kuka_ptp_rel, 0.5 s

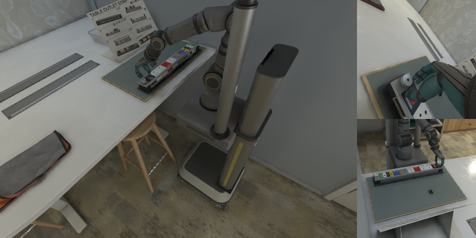R joints -9 -19 15 133 4 29 2, 376 158 1079, 0 0 -100, 94 34 0, 29, tips 13 18 104, 17 60 106, 3 58 105. Torso joints 584. Base. Camera -219 618 1607, 42 -48 -77, -80 -59 -6

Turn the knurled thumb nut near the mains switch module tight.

PTP_REL {A1 1.19, A2 0.53, A3 6.02, A4 -1.00, A5 -3.75, A6 0.36, A7 7.83}
GRIP(20.0)
SET_thumb({thumb_x 1.2, thumb_y 1.5, thumb_z 0.4})
SET_index({index_x -0.4, index_y 3.4, index_z 0.1})
SET_middle({middle_x 0.0, middle_y 1.1, middle_z 0.2})
